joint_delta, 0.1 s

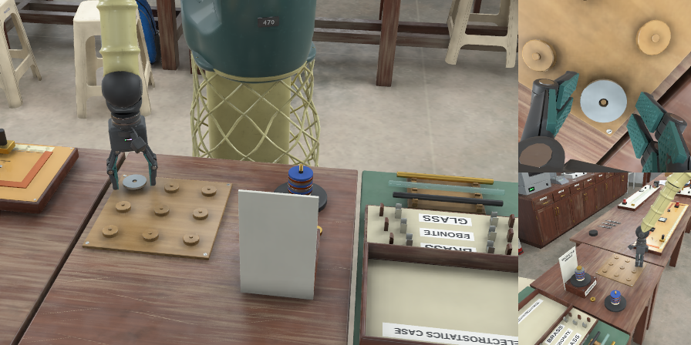R joints 141 16 -11 115 -12 -24 -8, 637 -409 36, 0 0 -100, 0 -100 0, 72. Torso joints 630. Base. Camera 1991 -374 935, -82 16 -56, 19 98 0

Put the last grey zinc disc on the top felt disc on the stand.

R500500500500500500500473 B500500500
